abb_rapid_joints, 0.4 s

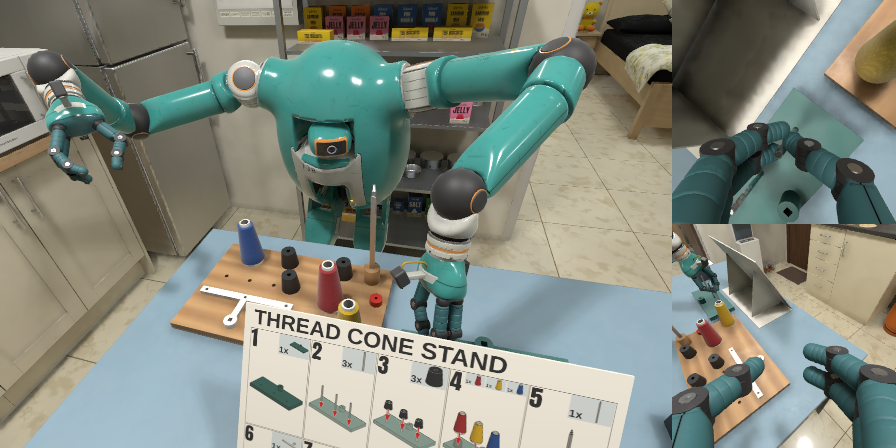R joints 56 70 3 100 103 -77 69, 556 -264 1127, 48 69 -53, 82 -57 0, 34, tips 0 -26 146, 12 25 147, -12 25 147. L joints 121 78 -113 94 -82 51 -105, 595 326 919, 32 -4 -95, -77 -59 -24, 0, tips 0 8 146, 12 -3 145, -12 -9 146. Torso joints 434. Base. Camera 962 313 1409, -75 -27 -60, -30 95 -4
T_ROB_R: MoveAbsJ [56.2,69.8,3.3,99.9,102.5,-76.5,68.9], vmax, fine, tool0;
T_ROB_R: g_MoveTo 34.1;
T_ROB_R: Set_thumb [0.0,-26.3,145.9];
T_ROB_R: Set_index [11.5,25.0,146.5];
T_ROB_R: Set_middle [-11.5,24.8,146.6];
T_ROB_L: MoveAbsJ [121.2,77.8,-113.4,94.4,-81.5,51.5,-105.4], vmax, fine, tool0;
T_ROB_L: g_MoveTo 0.0;
T_ROB_L: Set_thumb [0.0,7.6,145.6];
T_ROB_L: Set_index [11.5,-2.9,144.7];
T_ROB_L: Set_middle [-11.5,-8.9,146.1];
Set_torso [433.8];
Set_base [0.0,0.0,0.0];

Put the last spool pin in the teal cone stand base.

T_ROB_R: Set_thumb [0.0,-26.3,146.0];
T_ROB_R: Set_index [11.5,24.6,146.9];
T_ROB_R: Set_middle [-11.5,25.1,146.9];
T_ROB_L: MoveAbsJ [120.5,77.8,-113.2,94.2,-80.9,51.0,-105.8], vmax, fine, tool0;
T_ROB_L: g_MoveTo 0.2;
T_ROB_L: Set_thumb [0.0,0.9,142.9];
T_ROB_L: Set_index [11.5,-2.2,143.9];
T_ROB_L: Set_middle [-11.5,0.2,141.9];
